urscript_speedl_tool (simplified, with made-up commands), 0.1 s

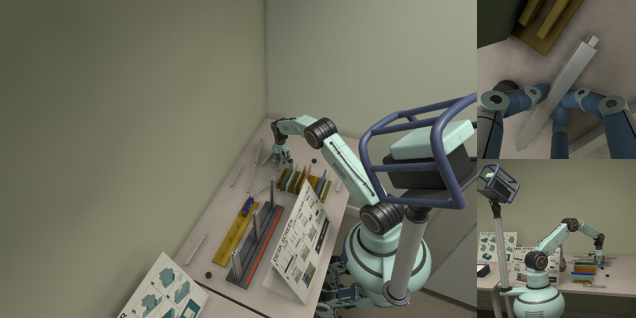R 143 1252 1177, 4 100 -1, -94 4 35, 11, tips 0 -17 146, 7 9 143, -7 9 143. Base. Camera 1266, -6 72 69, 100 8 0

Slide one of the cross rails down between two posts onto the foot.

speedl(in_tool([0.000, -0.004, -0.048, 0.00, 0.00, 0.00]), a=5)
rq_move(255)
set_thumb([0.000, 0.000, 0.000])
set_index([0.000, 0.000, 0.000])
set_middle([0.000, 0.000, 0.000])
set_base([0.000, 0.000, 0.00])
